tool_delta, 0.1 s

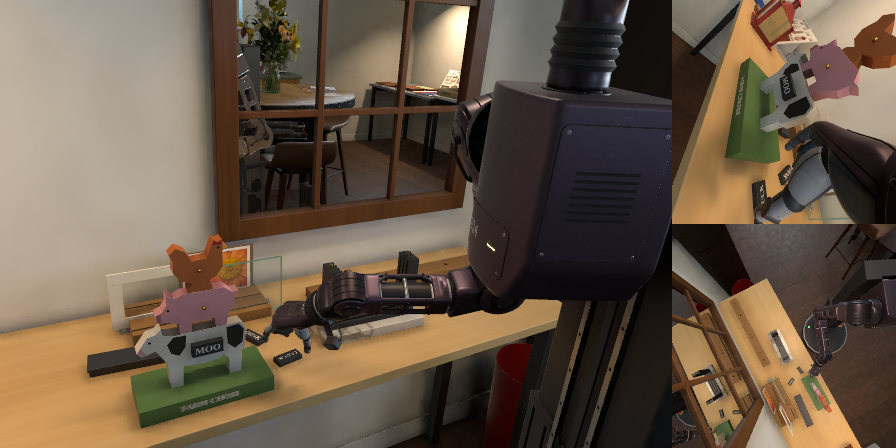R -65 593 845, -9 93 35, -98 -14 13, 50, tips 12 -3 105, 12 82 105, 5 37 62, -9 34 55, -18 33 50. Base. Camera 684, 2 37 93, 100 -6 0

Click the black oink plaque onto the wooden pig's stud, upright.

R470510521507509515501t500500500i500500501m500500500r500501499l500500500 B500500500
